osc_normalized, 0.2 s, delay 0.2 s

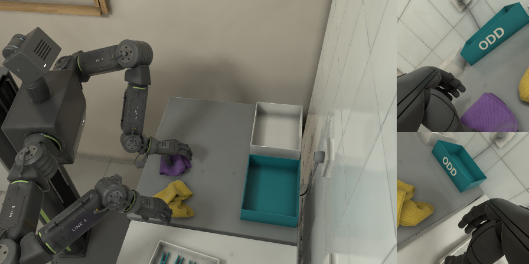R 418 -322 132, 0 0 -100, 99 15 0, 44, tips 12 11 104, 18 67 105, 3 68 106, -10 68 102, -23 70 92. L 471 -43 37, 39 4 -92, -91 -9 -40, 61, tips 12 -3 104, 18 -76 105, 3 -76 105, -11 -77 102, -22 -75 92. Base. Camera 617 -899 1160, -5 66 -75, 100 1 -6

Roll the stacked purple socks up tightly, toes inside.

[0.000, 0.000, 0.000, 0.000, 0.000, 0.000, -0.10, 0.000, 0.000, 0.000, 0.000, 0.000, 0.000, 0.000, 0.000, 0.000, 0.000, 0.000, 0.000, 0.000, 0.000, 0.000, 0.041, 0.019, 0.003, 0.000, 0.009, -0.016, -0.56, 0.000, 0.000, 0.000, 0.000, 0.000, 0.000, 0.000, 0.000, 0.000, 0.000, 0.000, 0.000, 0.000, 0.000, 0.000, 0.000, 0.000, 0.000]
